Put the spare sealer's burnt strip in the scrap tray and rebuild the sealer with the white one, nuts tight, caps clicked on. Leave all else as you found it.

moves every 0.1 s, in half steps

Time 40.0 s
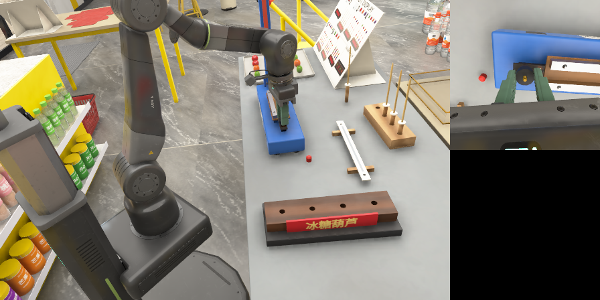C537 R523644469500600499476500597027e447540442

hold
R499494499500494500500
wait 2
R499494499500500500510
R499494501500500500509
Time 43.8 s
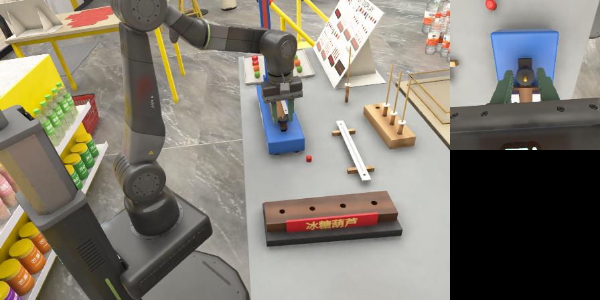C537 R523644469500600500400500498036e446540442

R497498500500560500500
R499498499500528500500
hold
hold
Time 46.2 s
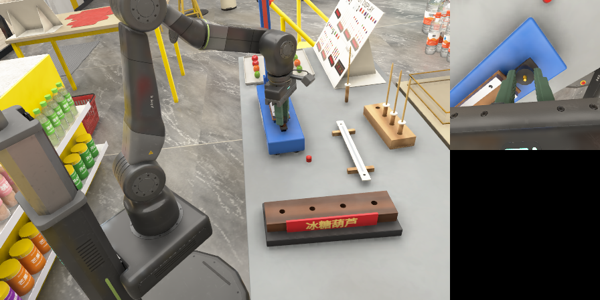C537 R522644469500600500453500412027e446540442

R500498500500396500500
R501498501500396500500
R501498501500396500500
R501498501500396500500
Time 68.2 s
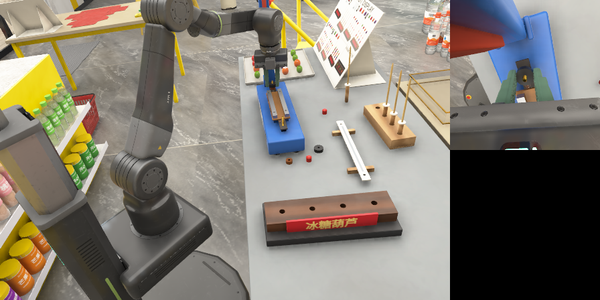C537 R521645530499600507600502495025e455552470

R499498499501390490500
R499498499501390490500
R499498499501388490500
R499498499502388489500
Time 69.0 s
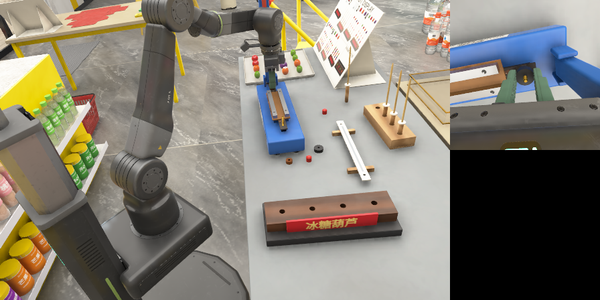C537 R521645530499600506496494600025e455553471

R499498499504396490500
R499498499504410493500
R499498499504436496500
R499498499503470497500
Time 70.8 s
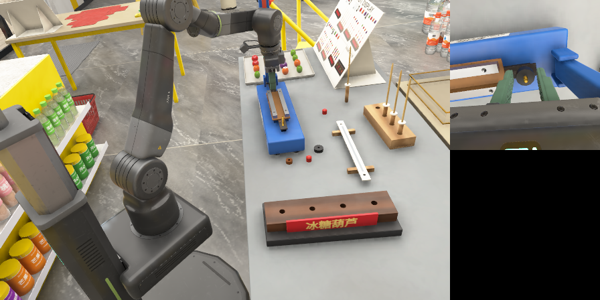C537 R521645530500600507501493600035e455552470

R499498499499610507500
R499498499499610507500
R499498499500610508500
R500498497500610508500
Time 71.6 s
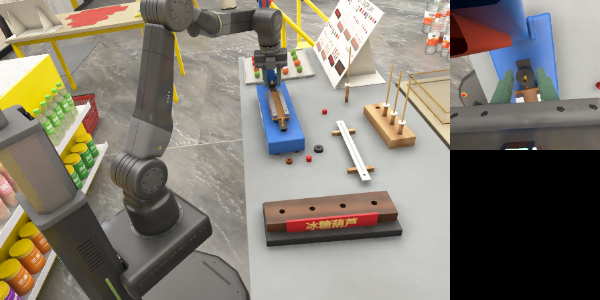C537 R521645530500600507599501489035e455552470

R500498497499610507500
R499498499499610507500
R499498499502610507500
R499498499502610507500
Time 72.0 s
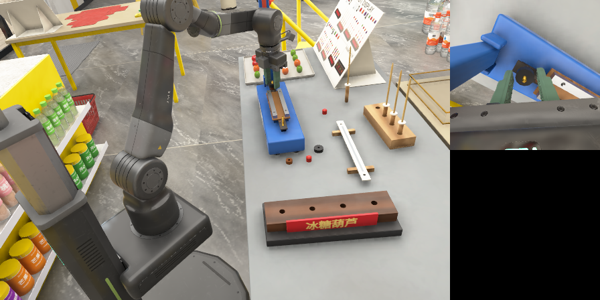C537 R521645530500600507551506414035e455552470

R499498499500610508500
R499500499500610508500
R499500499499608507500
R499498499499598507500
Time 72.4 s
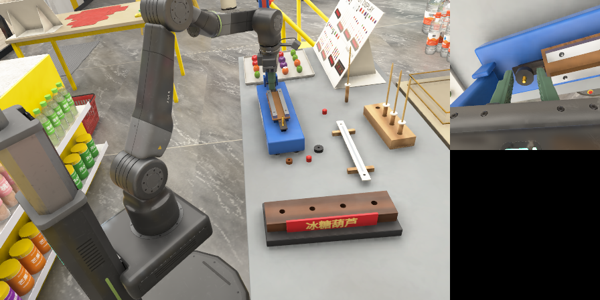C537 R521645530500600507472506404035e455552470

R499498499500580506500
R500498497500546503500
hold
R499498499500502500500
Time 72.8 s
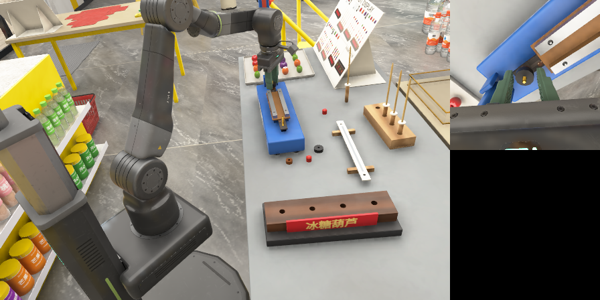C537 R521645530500600507446505416035e455552470

hold
hold
R499498499500500500465
hold
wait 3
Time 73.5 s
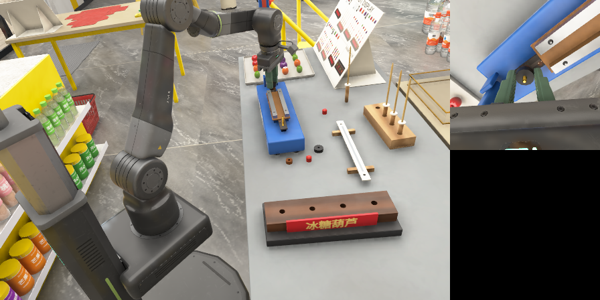C537 R521645530500600507446505416027e455552470

hold
R499500499501494499500
R499500499500466497500
R499500499501436496500
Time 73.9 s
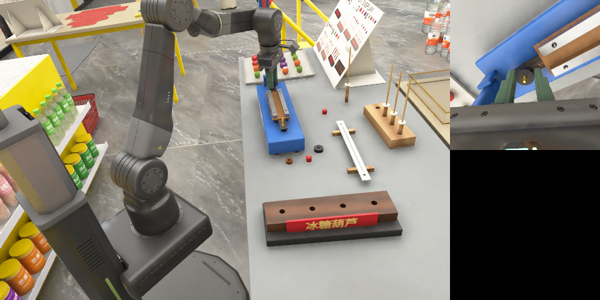C537 R521645530499600506461505408027e455552470

R499500499501412493500
R499500499502396491500
R499500499502390491500
R499498499504390493500
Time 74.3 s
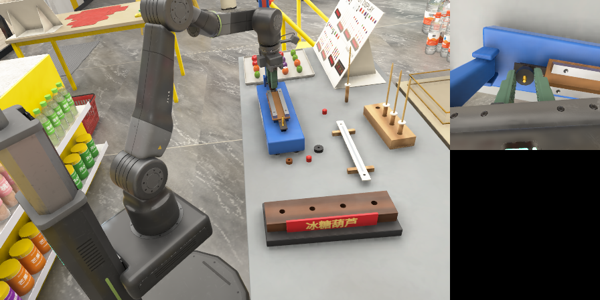C537 R521645530500600506536506407027e455552470

R499500499501390493500
R499500499501390493500
R499500499501390493500
R500498497500388492500
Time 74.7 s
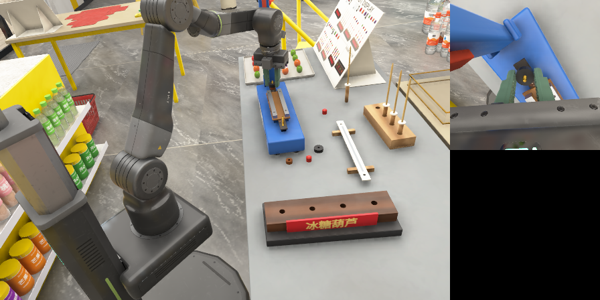C537 R521645530499600507593503464027e455552470

R500498497500388492500
R500498497501390490500
R499498499501390490500
R499498499500390489500
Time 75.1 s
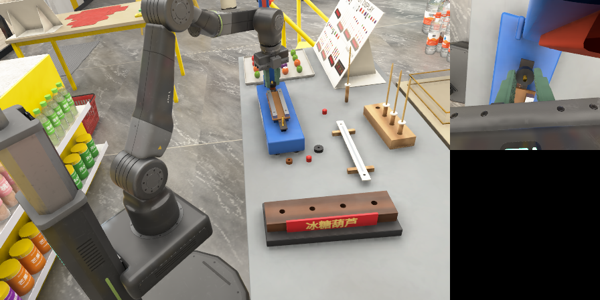C537 R521645530498600507594499535027e455552470

R499498499501388490500
R500498497502388489500
R500498497504390490500
R500498497504390490500
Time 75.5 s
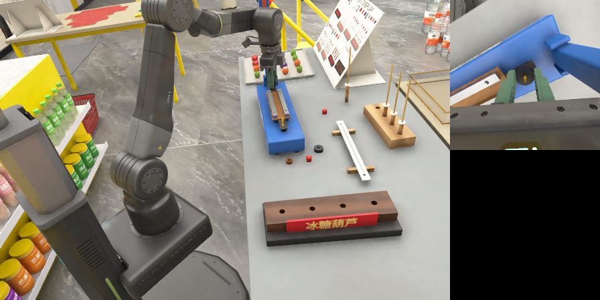C537 R521645530499600505527495596027e455553470

R499498499504390490500
R499498499505392491500
R499498499504402493500
R499498499503420494500
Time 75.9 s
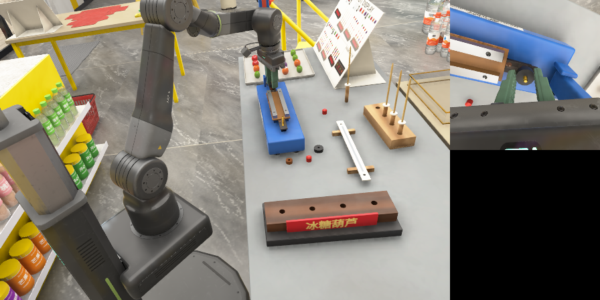C537 R521645530500600507453494588027e455552470

R499498499501454499500
R500498497500484500500
hold
hold
R499498499500500500510
R499498499500500500508
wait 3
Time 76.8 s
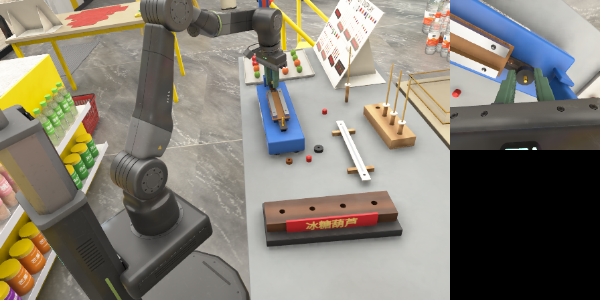C537 R521645530500600507442495581027e455552470

hold
hold
hold
R499498499501518501500
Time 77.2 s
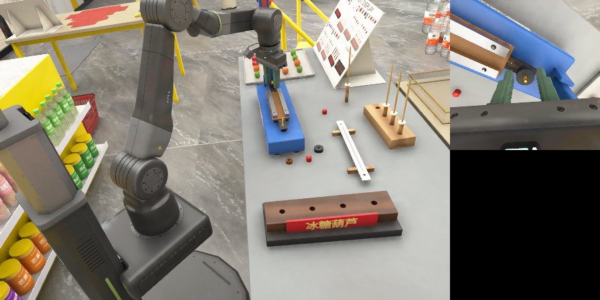C537 R521645530500600507443494582035e455552470

R499500499500548503500
R500500497500576506500
R499500499500598506500
R499498499499608507500
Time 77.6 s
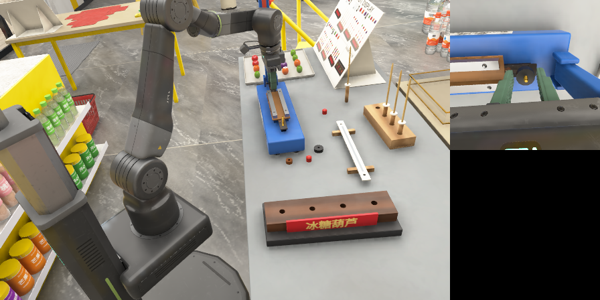C537 R521645530500600507501493600035e455552470

R499498499500610508500
R501498499500610508500
R499498499499610507500
R499498499499610507500
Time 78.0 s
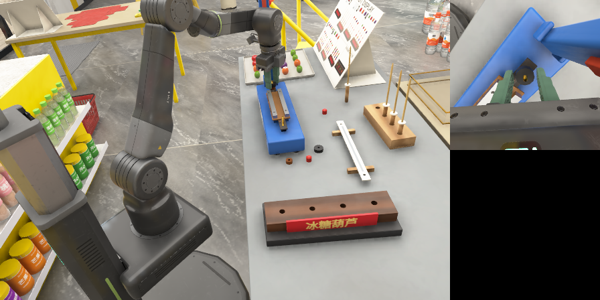C537 R521645530500600507574496567035e455552470

R499498499500610508500
R499498499502610507500
R499498499499612507500
R499498499499612507500
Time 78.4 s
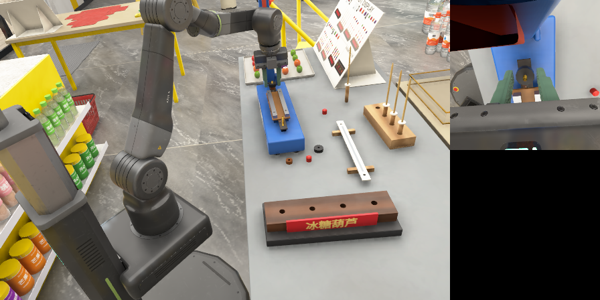C537 R521644530500600507600500500035e455552470

R499500499500610508500
R499500499500610508500
R500498497500610508500
R499498499499610507500
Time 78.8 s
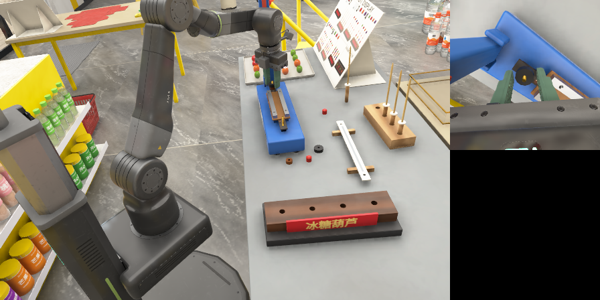C537 R521645530500600507559506420035e455552470

R499498499499610507500
R499500499500610508500
R499498499502610507500
R499498499500604506500
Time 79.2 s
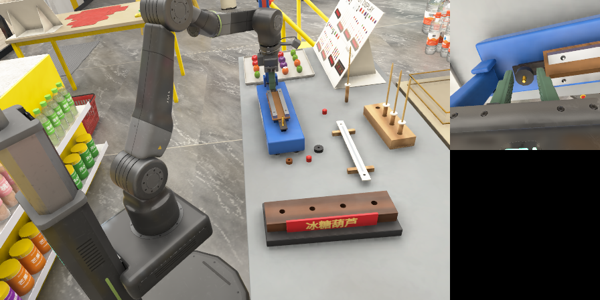C537 R521645530500600507481507402035e455552470

R499498499500590506500
R499500499500564506500
R499498499500530503500
hold
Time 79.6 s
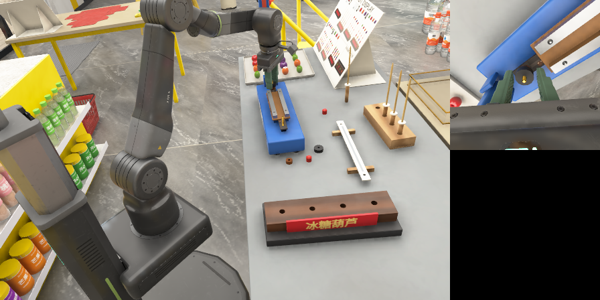C537 R521645530500600507445506416035e455552470

hold
hold
R500500497500500500465
hold
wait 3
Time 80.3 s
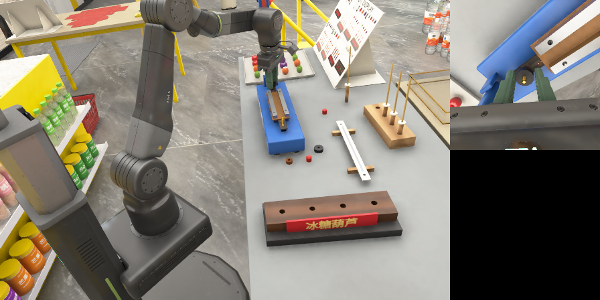C537 R521645530500600507446506416027e455552470

R499498499
R499498499500482497500
R499498499501450496500
R499498499501422496500
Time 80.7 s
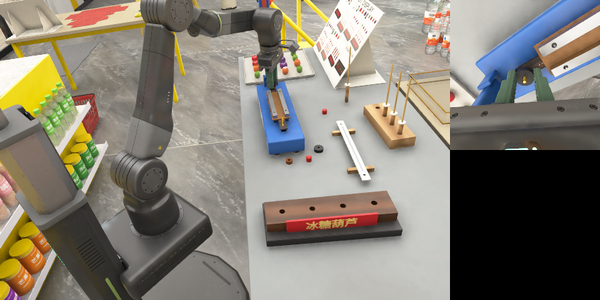C537 R521645530499600506461506408026e455552470

R499498499501404493500
R499498499502392491500
R499498499504390490500
R499498499505390491500
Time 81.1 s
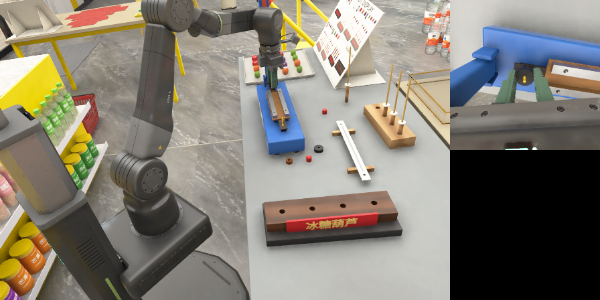C537 R521645530500600506536505407025e455552470

R499498499504390493500
R499498499501390493500
R499498499501388493500
R500498497501388493500
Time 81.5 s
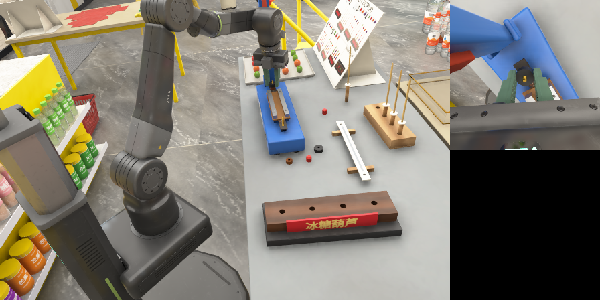C537 R521645530499600507593503464025e455552470

R500498497501390493500
R500498497501390490500
R500498497501390490500
R500498497501388490500
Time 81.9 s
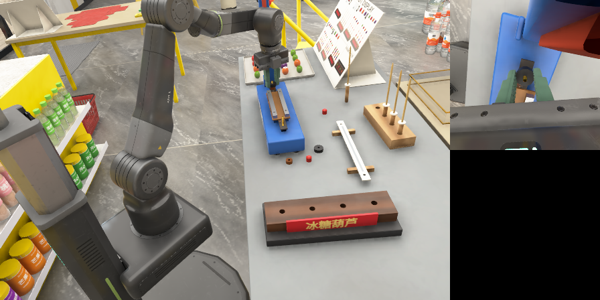C537 R521645530498600507590499545025e456553470

R500498497502388489500
R500498497504390487500
R500498497504390487500
R500496497502390489500
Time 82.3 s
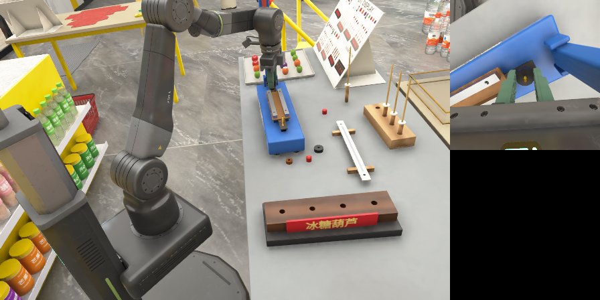C537 R521645530498600506527495596025e455553470

R499496499504388490500
R499494499505396491500
R499494499504410493500
R500494497503436494500
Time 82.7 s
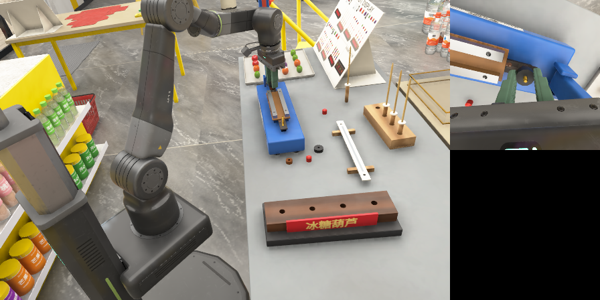C537 R521645530499600506453495588025e455552470

R500494497503470497500
hold
hold
R499494499503500500510
hold
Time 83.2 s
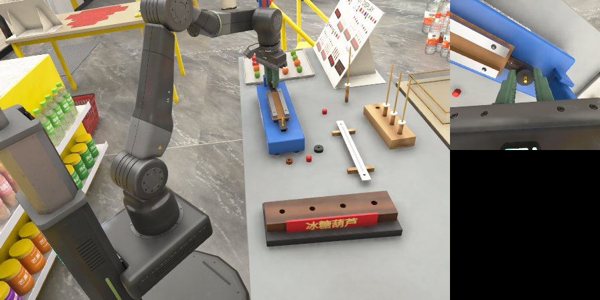C537 R521645530500600506441495581025e455552470

R499494499503502500500
hold
hold
hold
